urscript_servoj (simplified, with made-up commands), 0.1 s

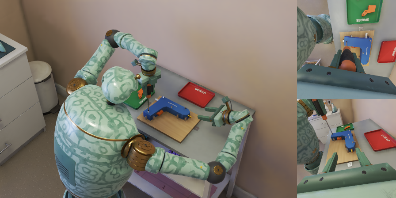R joints 85 46 -53 81 -79 105 -104, 568 -166 123, -25 88 -40, 96 27 -1, 56. L joints 132 23 -78 114 -105 124 -38, 405 56 199, 0 0 -100, 100 -2 0, 31. Torso joints 147. Base. Camera -444 -1042 1514, 44 56 -70, 79 -61 0
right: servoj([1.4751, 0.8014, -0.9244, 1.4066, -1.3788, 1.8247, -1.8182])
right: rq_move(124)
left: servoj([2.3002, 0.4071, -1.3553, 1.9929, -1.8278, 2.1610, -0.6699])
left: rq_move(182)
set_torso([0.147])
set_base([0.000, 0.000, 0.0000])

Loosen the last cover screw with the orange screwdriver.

right: servoj([1.4752, 0.7998, -0.9257, 1.4031, -1.3793, 1.8260, -1.8205])
right: rq_move(123)
left: servoj([2.2881, 0.4069, -1.3548, 1.9958, -1.8394, 2.1651, -0.5686])
left: rq_move(255)
set_base([0.000, 0.000, 0.0001])
